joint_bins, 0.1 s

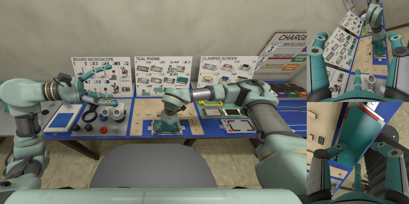R joints 81 27 -97 120 -135 102 63, 388 -81 61, 0 -1 -100, -100 2 0, 67, tips 0 -37 148, 37 21 148, -38 22 147. L joints 26 41 10 133 -106 91 -129, 405 169 331, 36 -90 -26, -92 -38 3, 142, tips 0 82 147, 71 -41 147, -71 -41 147. Torso joints 332. Base. Head 0 49. Camera 103 1 600, 66 0 -75, 0 -100 0

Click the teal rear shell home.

128 128 128 128 128 128 128 65 128 128 128 124 126 127 132 126 127 128 128 128 128 128 128 128 255 128 128 128 128 128 128 128 128 128 128 128 128 128 128 128
